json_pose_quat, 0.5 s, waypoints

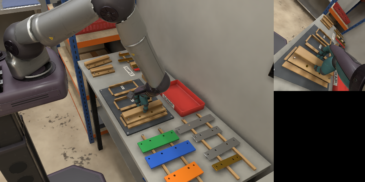R 434 -85 896, 6 1 -100, 0 100 1, 28, tips 15 24 124, 24 66 125, 6 66 126, -10 43 56, -22 42 51. Base. Camera 76 -731 1552, 36 71 -61, 89 -46 0
{"arm": {"position": [0.434, -0.085, 0.896], "rotation": [0.032, 0.000, 0.999, 0.005], "gripper": 0.028, "thumb": [0.015, 0.024, 0.124], "index": [0.024, 0.066, 0.125], "middle": [0.006, 0.066, 0.126], "ring": [-0.010, 0.043, 0.056], "little": [-0.022, 0.042, 0.051]}, "base": [0.000, 0.000, 0.000]}

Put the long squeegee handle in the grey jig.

{"arm": {"position": [0.432, -0.085, 0.892], "rotation": [0.033, 0.000, 0.999, 0.005], "gripper": 0.013, "thumb": [0.017, 0.046, 0.119], "index": [0.022, 0.056, 0.122], "middle": [0.006, 0.055, 0.121], "ring": [-0.010, 0.041, 0.057]}}
